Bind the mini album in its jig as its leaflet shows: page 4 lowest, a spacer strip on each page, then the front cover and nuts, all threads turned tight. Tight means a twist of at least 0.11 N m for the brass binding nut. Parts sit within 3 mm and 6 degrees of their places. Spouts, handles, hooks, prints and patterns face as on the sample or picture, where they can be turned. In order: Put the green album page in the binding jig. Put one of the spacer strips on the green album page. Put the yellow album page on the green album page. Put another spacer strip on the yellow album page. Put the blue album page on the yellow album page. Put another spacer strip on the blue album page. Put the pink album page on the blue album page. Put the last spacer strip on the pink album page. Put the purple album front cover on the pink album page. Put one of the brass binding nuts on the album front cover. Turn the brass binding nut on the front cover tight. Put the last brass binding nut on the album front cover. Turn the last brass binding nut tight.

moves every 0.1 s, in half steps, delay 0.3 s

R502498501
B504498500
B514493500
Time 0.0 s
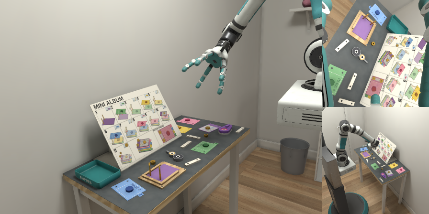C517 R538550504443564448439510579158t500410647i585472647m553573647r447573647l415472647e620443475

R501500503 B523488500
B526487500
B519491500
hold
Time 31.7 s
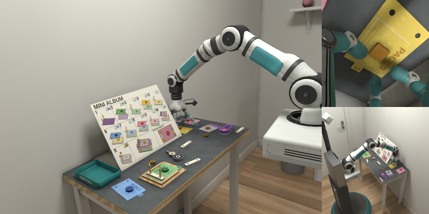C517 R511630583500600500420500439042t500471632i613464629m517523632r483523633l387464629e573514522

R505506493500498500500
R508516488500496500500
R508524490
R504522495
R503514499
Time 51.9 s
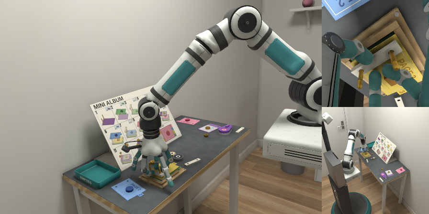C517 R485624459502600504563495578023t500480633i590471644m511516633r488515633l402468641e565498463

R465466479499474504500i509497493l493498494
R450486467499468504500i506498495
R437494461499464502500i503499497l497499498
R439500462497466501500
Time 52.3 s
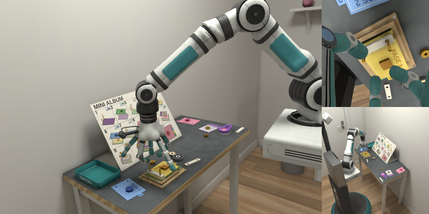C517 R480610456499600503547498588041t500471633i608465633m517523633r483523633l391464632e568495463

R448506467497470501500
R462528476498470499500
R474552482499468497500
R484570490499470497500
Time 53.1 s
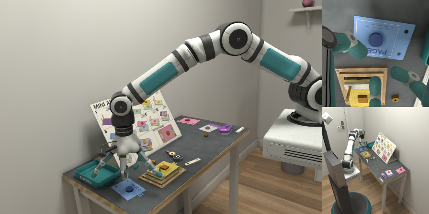C517 R462622445500600500502500600042t500471633i612464629m517523633r483523633l388464630e552515458

R502504501500500500500
hold
hold
R504508501
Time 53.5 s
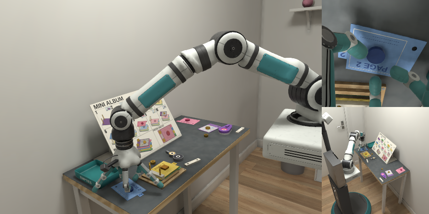C517 R461630444500600500497500600042t500471633i612464629m517523633r483523633l388464630e550518458

R504518501
R504522501
R502520501
hold
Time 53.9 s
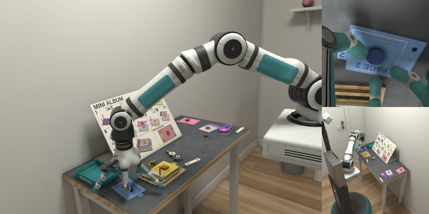C517 R462631444500600500497500600042t500471633i612464629m517523633r483523633l388464630e550519458

R503502499
hold
hold
hold
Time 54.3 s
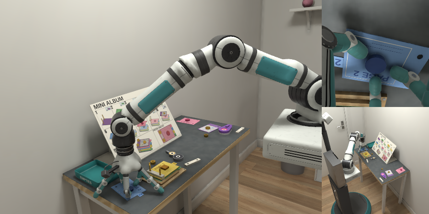C517 R461635444500600500497500600042t500471633i612464629m517523633r483523633l388464630e549520457

Rt500502500m499498500r501499500
Rt500506500m497496500r503496500
hold
Rt500505500m497496500r503496500
Rt500504500m497496500r503496500
Rt500504500m497496500r503496500
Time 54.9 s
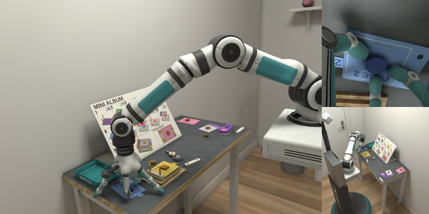C517 R462635444500600500497500600036t500475633i612464629m515521633r485521633l388464630e549520457

Rt500499500m497496500r503496500
Rm500500499r503496500
Rr503496500
Rt500502499m499499499r501500499
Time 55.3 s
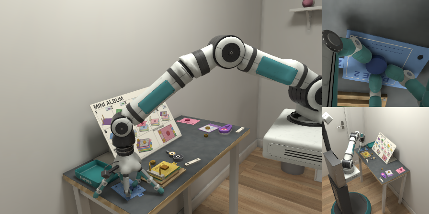C517 R462635444500600500497500600026t500479633i612464629m513517633r488517633l388464630e549520457

Rt500505497i497501503m497497498r501499498l501500501
R502498501t500505498i495502504m498497499r500500499l504501503
Ri494502505r500498499l505502505
Ri494502505m499497499l506502505
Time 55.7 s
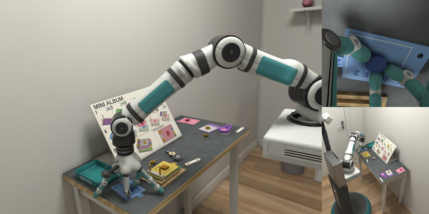C517 R462635444500600500497500600025t500477633i612464629m512517632r490514633l388464630e549520457

Ri494502504l506502505
Ri494502504m498496498r501498498l506502504
Ri494502504
R502496501i495501503l505502503
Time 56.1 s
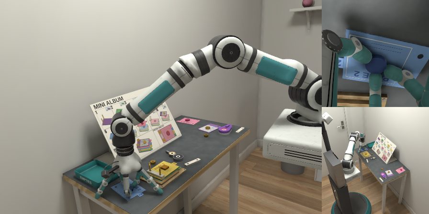C517 R462635444500600500497500600024t500479633i606466635m511516632r489515632l394465635e549520457

R502484501t500504498i495501503m499496498l506502504
R502466501499496502500i495501503r501498499l506502504
R506442502499486504500i496502503l507502504
R507424505499470508500i496502503l507502504
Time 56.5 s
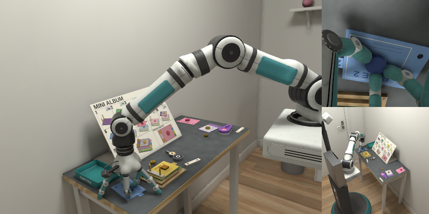C517 R462635444501600500497500600023t500479633i599468639m511516632r489514632l398467638e549520457

R511416506502448513500t500504497i495502503l506502503
R516418510503432516500i495502503l506502503
R524432515504430514500t500505497i496501502m498495497
R532452524505436510500
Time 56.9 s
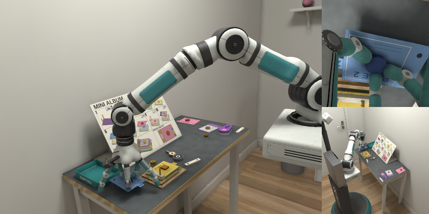C517 R462622445496600499481500598023t500479633i594470643m512516632r489514632l406469643e556509459

R543474534508436507500
R553490542509432503500
R562498547511426498500
R567498551513420494500
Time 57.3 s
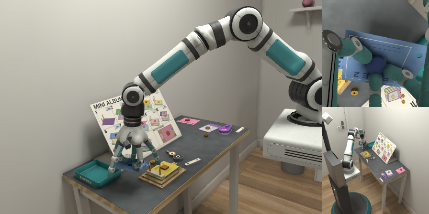C517 R467609449487599498436493576023t500479632i590471645m512516632r489514632l411471645e566497462

R567498551510416489500
R563500550507420486500
R558512546505436487500
R548522538504452489500
